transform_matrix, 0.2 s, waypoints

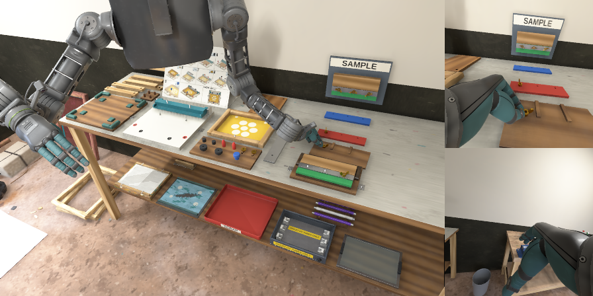R 630 -201 429, 9 51 -86, 84 43 34, 96, tips 15 -12 123, 21 106 124, 4 106 125, -13 107 122. L 223 553 28, 16 60 -78, 96 -27 -1, 0, tips 15 -40 124, 17 -51 125, 7 -43 71, -10 -40 63. Base. Camera 1230 104 869, -79 3 -62, 11 99 -9
right matrix: -0.543 0.835 0.086 0.630 0.744 0.431 0.510 -0.201 0.389 0.341 -0.856 0.429; gripper: 0.096; thumb: 0.015 -0.012 0.123; index: 0.021 0.106 0.124; middle: 0.004 0.106 0.125; ring: -0.013 0.107 0.122
left matrix: 0.215 0.964 0.155 0.223 0.752 -0.265 0.604 0.553 0.623 -0.013 -0.782 0.028; gripper: 0.000; thumb: 0.015 -0.040 0.124; index: 0.017 -0.051 0.125; middle: 0.007 -0.043 0.071; ring: -0.010 -0.040 0.063
base: 0.000 0.000 0.000

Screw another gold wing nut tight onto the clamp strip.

left matrix: 0.217 0.966 0.140 0.233 0.754 -0.257 0.605 0.549 0.621 -0.026 -0.784 0.047; thumb: 0.018 -0.060 0.115; index: 0.021 -0.031 0.115; middle: 0.006 -0.043 0.069; ring: -0.010 -0.040 0.061
base: 0.000 0.001 -0.001
